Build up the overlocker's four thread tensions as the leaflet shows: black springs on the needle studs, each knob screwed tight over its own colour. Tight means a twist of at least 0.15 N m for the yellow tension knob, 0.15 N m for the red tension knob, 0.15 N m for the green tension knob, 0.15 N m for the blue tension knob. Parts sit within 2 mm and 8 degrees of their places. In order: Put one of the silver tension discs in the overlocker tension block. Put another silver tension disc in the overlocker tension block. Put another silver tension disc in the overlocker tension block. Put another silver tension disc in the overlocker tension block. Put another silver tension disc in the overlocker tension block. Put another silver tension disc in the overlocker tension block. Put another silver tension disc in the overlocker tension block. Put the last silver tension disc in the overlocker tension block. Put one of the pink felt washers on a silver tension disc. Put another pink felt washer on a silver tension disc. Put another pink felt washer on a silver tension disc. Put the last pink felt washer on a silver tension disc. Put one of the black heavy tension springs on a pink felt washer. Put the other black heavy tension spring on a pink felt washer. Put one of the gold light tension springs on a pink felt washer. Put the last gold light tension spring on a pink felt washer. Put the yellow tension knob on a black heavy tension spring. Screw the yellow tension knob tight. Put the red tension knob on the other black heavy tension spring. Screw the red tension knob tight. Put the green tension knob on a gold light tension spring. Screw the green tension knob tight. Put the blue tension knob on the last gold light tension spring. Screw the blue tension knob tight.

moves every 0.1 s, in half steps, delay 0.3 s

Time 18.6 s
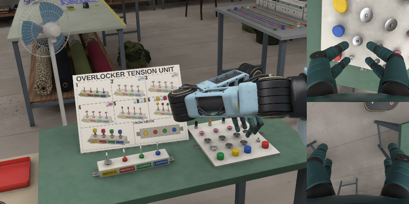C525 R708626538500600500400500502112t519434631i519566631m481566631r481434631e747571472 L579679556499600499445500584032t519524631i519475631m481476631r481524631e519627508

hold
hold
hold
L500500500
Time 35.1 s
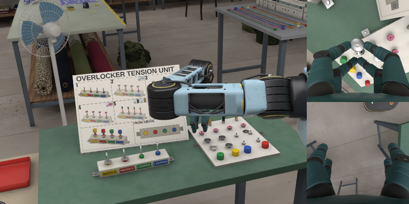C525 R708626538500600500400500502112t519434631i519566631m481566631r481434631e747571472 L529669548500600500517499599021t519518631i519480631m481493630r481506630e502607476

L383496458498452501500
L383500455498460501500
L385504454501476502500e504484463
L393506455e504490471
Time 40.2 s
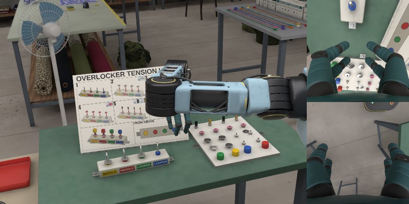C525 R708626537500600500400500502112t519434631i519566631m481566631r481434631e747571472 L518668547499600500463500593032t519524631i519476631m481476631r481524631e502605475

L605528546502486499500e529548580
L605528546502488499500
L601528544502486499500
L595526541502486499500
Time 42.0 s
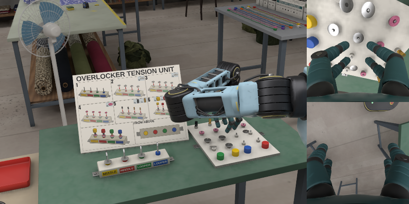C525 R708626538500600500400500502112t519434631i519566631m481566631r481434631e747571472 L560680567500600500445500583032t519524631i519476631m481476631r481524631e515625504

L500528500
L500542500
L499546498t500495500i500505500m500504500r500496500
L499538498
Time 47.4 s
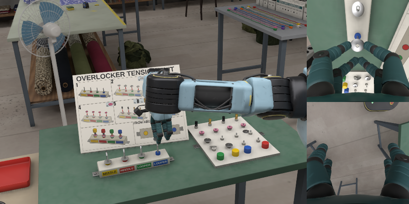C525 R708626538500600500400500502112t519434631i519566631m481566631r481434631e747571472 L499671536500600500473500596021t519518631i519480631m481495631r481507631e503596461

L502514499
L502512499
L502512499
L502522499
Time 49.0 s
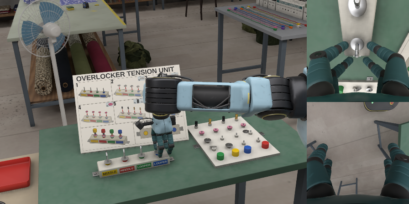C525 R708626538500600500400500502112t519434631i519566631m481566631r481434631e747571472 L499683536500600500473500596035t519525631i519474631m481479631r481522631e502599465

L500464497
L502434499
L510414500500498500500
L537420508500486500500
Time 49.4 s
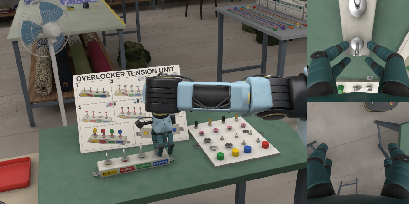C525 R708626538500600500400500502112t519434631i519566631m481566631r481434631e747571472 L499679536500600500473500596032t519524631i519476631m481476631r481524631e502598464

L570442517499472498500
L597474527499456498500
L612498534499444498500
L614514535500438500500
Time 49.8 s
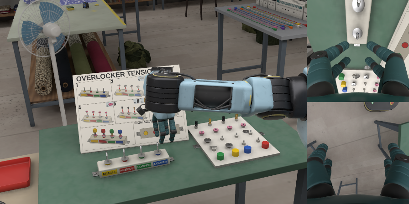C525 R708626537500600500400500502112t519434631i519566631m481566631r481434631e747571472 L507667538500600500463499593032t519524631i519476631m481476631r481524631e503596462

L614522535500434500500
L612526531500434500500
L612528531502434499500
L609530531502434499500
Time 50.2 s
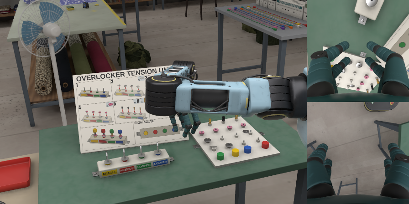C525 R708626538500600500400500502112t519434631i519566631m481566631r481434631e747571472 L524669544499600500435500576032t519524631i519476631m481476631r481524631e502603471

L609530531502434499500e522556577
L605532529500434497500
L602528527502436499500
L583524520502444499500
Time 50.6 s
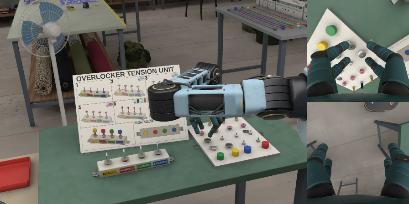C525 R708626538500600500400500502112t519434631i519566631m481566631r481434631e747571472 L546675551499600500408499540032t519524631i519476631m481476631r481524631e504614485

L561518514502454499500
L533510506502470499500
L516504501
hold
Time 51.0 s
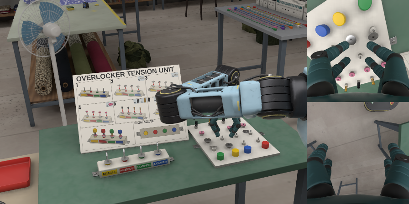C525 R708626538500600500400500502112t519434631i519566631m481566631r481434631e747571472 L559679554499600500401499510032t519524631i519476631m481476631r481524631e510622496

hold
hold
hold
hold
L498500497
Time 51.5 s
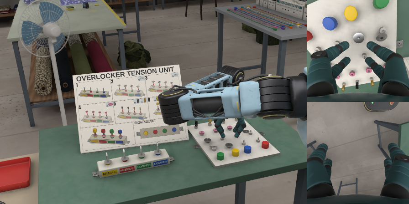C525 R708626538500600500400500502112t519434631i519566631m481566631r481434631e747571472 L561679555500600500400500504032t519524631i519476631m481476631r481524631e511623497

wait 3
L499514498
L499528498
L499542498
L499544498t500494500i500505500m500505500r500495500
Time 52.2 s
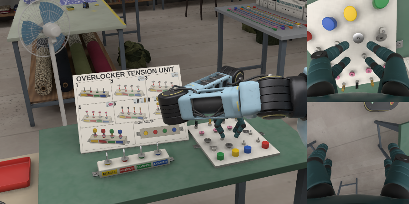C525 R708626538500600500400500502112t519434631i519566631m481566631r481434631e747571472 L561680555500600500400500504032t519524631i519476631m481476631r481524631e510623497

L499538498500500500500
L500528497t500494500i500505500m500505500
Lt500494500i500505500m500505500r500495500
L499504498t500499500i500501500m500505500r500495500
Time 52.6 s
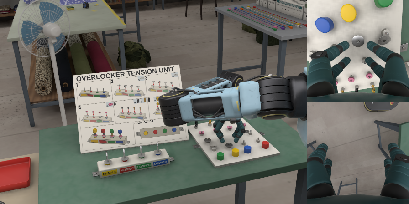C525 R708626538500600500400500502112t519434631i519566631m481566631r481434631e747571472 L560688555500600500400500504025t519520631i519479631m481479631r481521631e511625497

L499500498500500500500m500505500r500495500
Li500500499m500505500r500495500
Lm500505500r500495500
Li500501500m500505500r500495500
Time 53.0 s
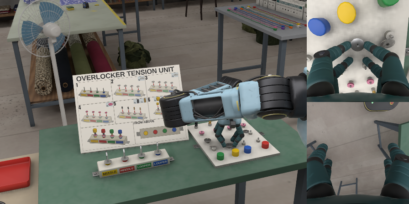C525 R708626537500600500400500502112t519434631i519566631m481566631r481434631e747571472 L561689555500600500400500504023t519518632i519479632m481484631r481516631e511626497

Li500501500m500505500r500495500
Li500500501m500505500r500495500
Li500500499m500505500r500495500
Lm500505500r500495500
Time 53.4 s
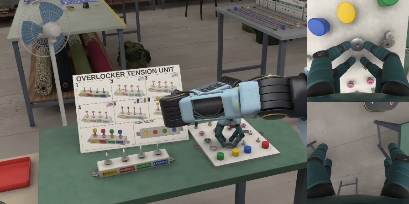C525 R708626538500600500400500502112t519434631i519566631m481566631r481434631e747571472 L560689555500600500400500504023t519518632i519479631m481489631r481511631e511626497

Lt500496499i500505499m500503499r500497499
L500498497t500494498i500508498m500505497r500495497
L500484497
L498464497500502500500t500494498i500508498m500506497r500494497
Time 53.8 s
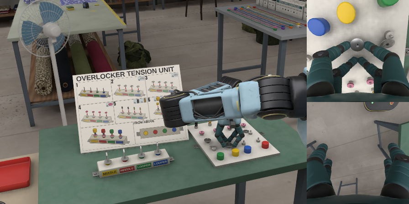C525 R708626538500600500400500502112t519434631i519566631m481566631r481434631e747571472 L560689555500600500400500504023t519518631i519479631m481493632r481507632e511626497

L487440495500510500500
L472426491500520500500r500495498
L441434482500530500500t500495499
L417450475500538500500
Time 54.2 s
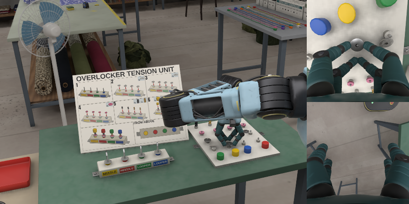C525 R708626538500600500400500502112t519434631i519566631m481566631r481434631e747571472 L560684554500600500400500506021t519517631i519480631m481494631r481506630e510624496

L399464471500542500500
L394470467498544501500
L392470468498544501500
L394472467498544501500
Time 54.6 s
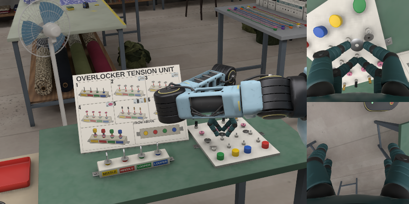C525 R708626538500600500400500502112t519434631i519566631m481566631r481434631e747571472 L547674551500600500404500527021t519517631i519480631m481494631r481506630e505615487

L394474467500544500500
L393480465500544500500
L390486465500544500500
L389490463500544500500e503466452
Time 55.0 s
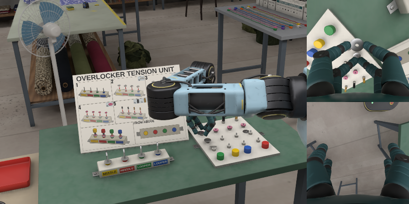C525 R708626538500600500400500502112t519434631i519566631m481566631r481434631e747571472 L528670545500600500414500552021t519517631i519480631m481494631r481506630e502605474

L389494463500544503500e504476456
L389498463500544503500
L389500463500546503500
L389500463500546500500
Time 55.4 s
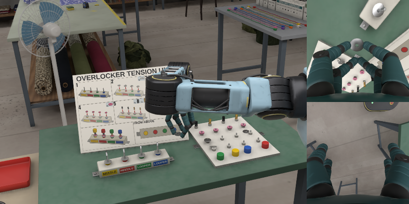C525 R708626537500600500400500502112t519434631i519566631m481566631r481434631e747571472 L511668540501600500429501570021t519517631i519480631m481494631r481506630e502598464

L386498462500546500500
L386498462501544502500
L386500462500538503500
L387500464500530503500
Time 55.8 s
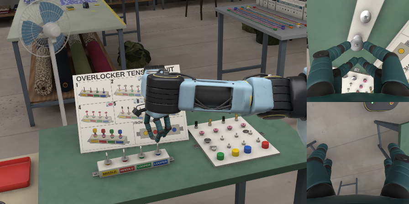C525 R708626538500600500400500502112t519434631i519566631m481566631r481434631e747571472 L491668534501600500451501587021t519517631i519480631m481494631r481506630e503595460

L392502468500518503500
L399506471
L419510478
L443514484
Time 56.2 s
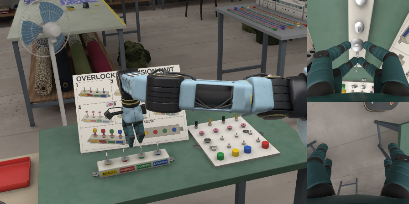C525 R708626537500600500400500502112t519434631i519566631m481566631r481434631e747571472 L468668527501600499472501596021t519517631i519480631m481494631r481506630e503596461

L469510490
hold
hold
hold
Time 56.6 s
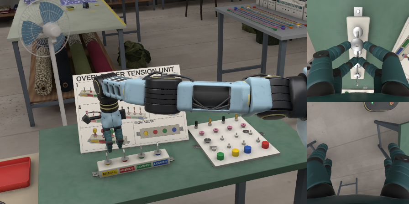C525 R708626538500600500400500502112t519434631i519566631m481566631r481434631e747571472 L456670524501600500473501596021t519517631i519480631m481494631r481506630e502599465

hold
hold
L503498500
L504498499
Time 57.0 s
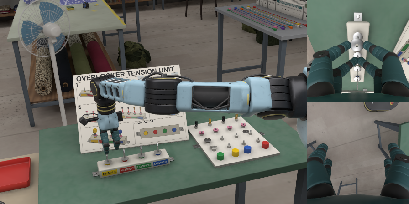C525 R708626538500600500400500502112t519434631i519566631m481566631r481434631e747571472 L455671524500600499473501596021t519517631i519480631m481494631r481506630e502599465

hold
hold
hold
L500504500
L500510500502502499500
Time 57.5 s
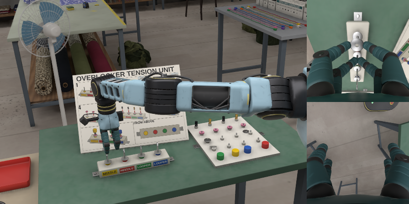C525 R708626538500600500400500502112t519434631i519566631m481566631r481434631e747571472 L456671524500600499473501596021t519517631i519480631m481494631r481506630e502599465

L500514500
L502512499
L502512499
L503512498
L503522498
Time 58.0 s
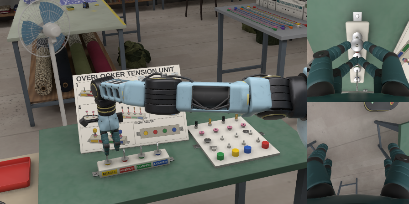C525 R708626538500600500400500502112t519434631i519566631m481566631r481434631e747571472 L455673524500600500474500597021t519517631i519480631m481494631r481506630e502600466

L502532499
L502538499
L502538499t500497499i500507498m500504498r500496498
L503528498t500499500i500502500m500501500r500499500
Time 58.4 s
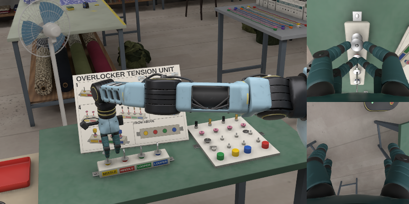C525 R708626537500600500400500502112t519434631i519566631m481566631r481434631e747571472 L456676524500600500474500597021t519517631i519480631m481494631r481506630e502601467

L502516499t500501500i500499500m500499500r500501500
L500506497t500503500i500497500m500497500r500503500
Lt500505500i500495500m500495500r500505500
Lt500509500i500490500m500484500r500515500
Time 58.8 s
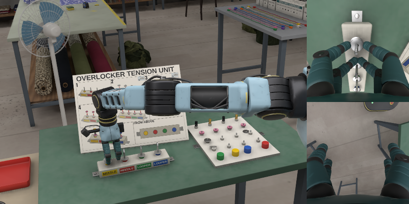C525 R708626538500600500400500502112t519434631i519566631m481566631r481434631e747571472 L456683524501600500474500597022t519517632i519479631m481493631r481507631e502603468

Lt500505499i500494499r500515500
Lt500502500i500500499
Li500504500m500494500r500506500
Lt500506502i500498502m500491502r500508502
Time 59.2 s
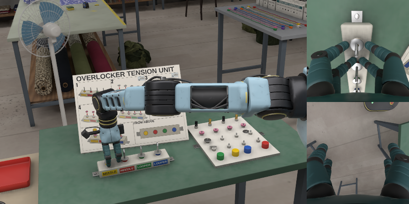C525 R708626538500600500400500502112t519434631i519566631m481566631r481434631e747571472 L456683524500600500474500597037t519525631i519471631m481482631r481518631e502603469

Lt500519503i500483504m500479504r500520504
Lt500532502i500469502m500466502r500534502
Lt500533498i500469499m500467499r500535499
Lt500523496i500474496m500474496r500527496
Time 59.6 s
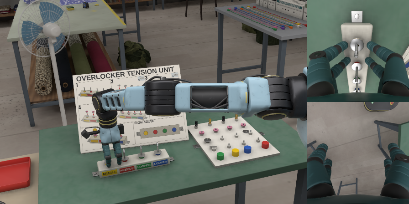C525 R708626538500600500400500502112t519434631i519566631m481566631r481434631e747571472 L456683524500600500474500597046t519531633i519469633m481470633r481529633e502603469

Lt500512497i500485497
hold
hold
L502480499t500494500i500506500m500506500r500494500
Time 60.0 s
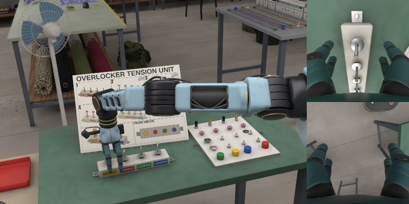C525 R708626538500600500400500502112t519434631i519566631m481566631r481434631e747571472 L456683524500600500474500597111t519564631i519437632m481437632r481564632e502603469

L504462499t500488500i500512500m500512500r500487500
L519438503t500488500m500512500
L542428507500502500500t500489500i500510500m500511500r500489500
L575444516502514496500t500489500i500511500m500511500r500489500e503478466
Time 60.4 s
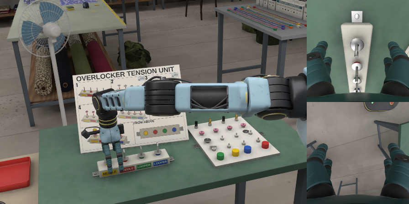C525 R708626538500600500400500502112t519434631i519566631m481566631r481434631e747571472 L456681524500600500474500597109t519562631i519437632m481437631r481563631e502602468

L603472521502530489500t500489495i500511498m500511496r500488495
L620492526500550483500t500489489i500511494m500511491r500489491
L626500524500564478500t500484482i500512487m500514485r500484484
L628500523498572477500t500486485i500516483m500515484r500485484
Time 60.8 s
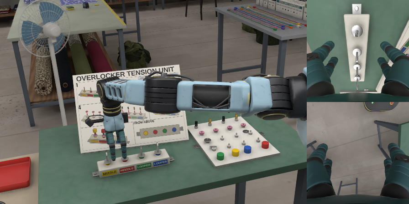C525 R708626537500600500400500502112t519434631i519566631m481566631r481434631e747571472 L464671526501600501478500598080t519547631i519450632m481452631r481549631e503597462

L627500521497576475500t500489489i500513485m500512487r500488487
L624500521494576475500t500496496i500510489m500509490r500492491
L623500522492576474500t500498497i500503495m500503496r500497496
L619500524488574476500t500498498i500502497m500502497r500498497
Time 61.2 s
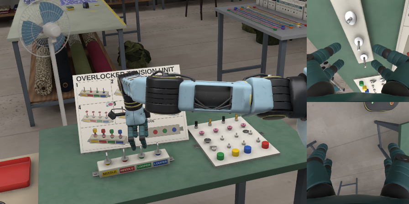C525 R708626538500600500400500502112t519434631i519566631m481566631r481434631e747571472 L489671531513599496522501598042t519528612i519469616m481470615r481529614e503597462

L619502524486574480500t500499500i500501500m500501500r500499500
L618508525485574481500t500498499i500504498m500504498r500496498
L615512525483574483500t500499500i500502499m500501500r500499500
L610520525480574485500t500498499i500502499m500502499r500498499
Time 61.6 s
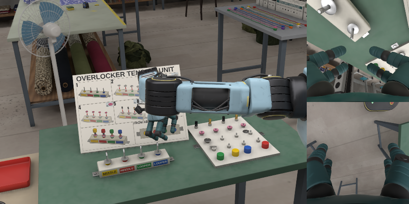C525 R708626538500600500400500502112t519434631i519566631m481566631r481434631e747571472 L510671535522596482563501578035t519525610i519474611m481474610r481525610e502603470

L609528527479574488500t500501500i500500499m500499500r500501500e533564606
L604532527479574490500t500501500
L598532529481572494500
L582526523482564495500
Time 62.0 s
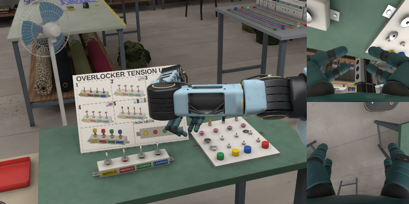C525 R708626538500600500400500502112t519434631i519566631m481566631r481434631e747571472 L527674539519591464588500547032t519524609i519476610m481476609r481523609e505615487

L563520517484552499500e549524573
L535510508490532500500e532504549
L514504502e515500521
Le503500505
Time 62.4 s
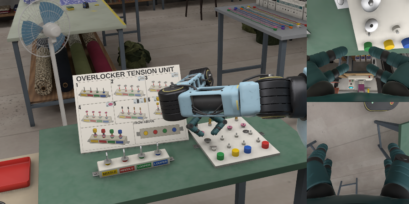C525 R708626538500600500400500502112t519434631i519566631m481566631r481434631e747571472 L543679544503585448600500506033t519525609i519476609m481475609r481524609e514623503

hold
hold
L497516500500508497500
L496532498502516496500e502498503
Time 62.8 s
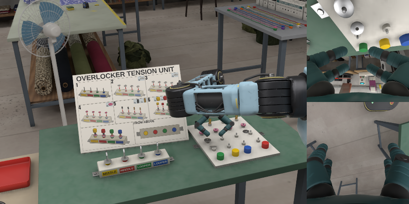C525 R708626537500600500400500502112t519434631i519566631m481566631r481434631e747571472 L546680545498583445600500496033t519525609i519476609m481475609r481524609e516622506

L496548498502514496500e506500508
L497550500t500495500i500505500m500505500r500495500
L497542500502502499500
L499530498t500495500i500505500m500505500r500495500
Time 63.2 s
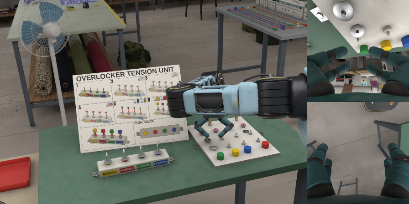C525 R708626538500600500400500502112t519434631i519566631m481566631r481434631e747571472 L546684545496584446600498490033t519525609i519476609m481475609r481524609e516622507

Lt500495500i500505500m500505500r500495500
L500506497t500495500i500505500m500505500r500495500
Lt500495500i500505500m500505500r500495500
Li500503500m500505500r500495500
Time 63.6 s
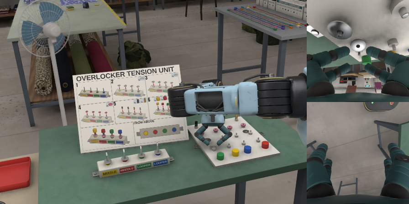C525 R708626538500600500400500502112t519434631i519566631m481566631r481434631e747571472 L545691545496584446599498488022t519519609i519481609m481481609r481519609e517624507

Lt500500499i500499500m500505500r500495500
Li500499500m500505500r500495500
Lm500505500r500495500
Lm500505500r500495500
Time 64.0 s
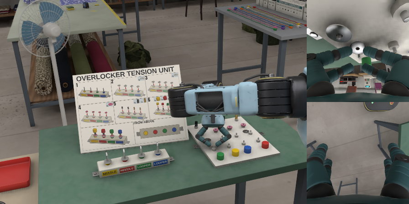C525 R708626538500600500400500502112t519434631i519566631m481566631r481434631e747571472 L545691545496584446599498488015t519515609i519484609m481486609r481513609e517624507

Lm500505499r500495500
Lm500505500r500495500
Lt500499499i500503498m500502498r500499498
Lt500498499i500504498m500502497r500499497
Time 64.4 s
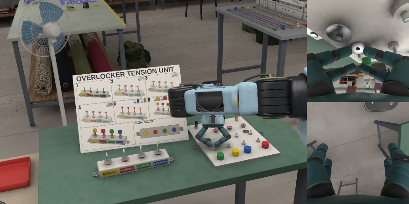C525 R708626538500600500400500502112t519434631i519566631m481566631r481434631e747571472 L545691545496584446599498488016t519516608i519483609m481491609r481508609e517624507

hold
Lt500498500i500503499m500502498r500498498
hold
hold
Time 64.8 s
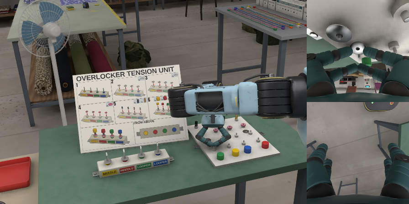C525 R708626538500600500400500502112t519434631i519566631m481566631r481434631e747571472 L545691545496584446599498488015t519515608i519485608m481493608r481507608e517624507

Lt500497498i500505498m500503498r500497498
Li500506497m500504498r500496498
Lt500496498r500495498
Li500507496m500505497r500495497
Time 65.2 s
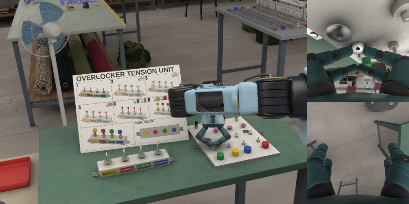C525 R708626538500600500400500502112t519434631i519566631m481566631r481434631e747571472 L545691545496584446599498488014t519515608i519484608m481494608r481507607e517624507

Lt500495497i500508495m500506496r500494496
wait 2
L499490498
L499476498
L499460498t500496498i500507496m500504497r500495497
L498448497500498500500t500497499i500505498m500502499r500498499
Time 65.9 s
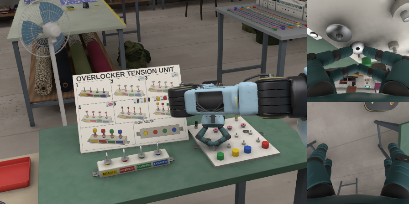C525 R708626538500600500400500502112t519434631i519566631m481566631r481434631e747571472 L545691545496584446599498488014t519515608i519485608m481494608r481506608e517624507

L494444495502490499500t500498499i500504498
L487446492503482500500t500497499
L472456488506470501500t500497498i500505497m500504497r500497497
L463464485507462500500t500496498i500506497r500496497
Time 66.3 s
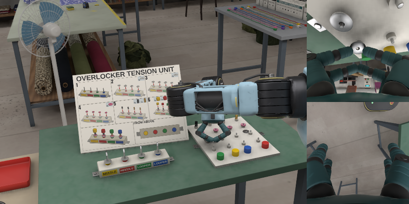C525 R708626538500600500400500502112t519434631i519566631m481566631r481434631e747571472 L545683545497585447599498490014t519515609i519485609m481494608r481506608e515621506

L454474483507456500500t500496497i500507496m500505496r500495496
L453476482508456501500t500497498i500505497m500503498r500497498
L451480483508456501500t500498499i500504498m500502499r500498499
L453480484507456503500
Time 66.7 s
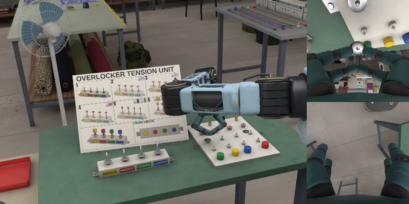C525 R708626538500600500400500502112t519434631i519566631m481566631r481434631e747571472 L540677543506586450600498508014t519515609i519485609m481494608r481506608e510617498

L453480484508454504500
L453480484508454504500
L451482483508456504500
L450486484508456504500
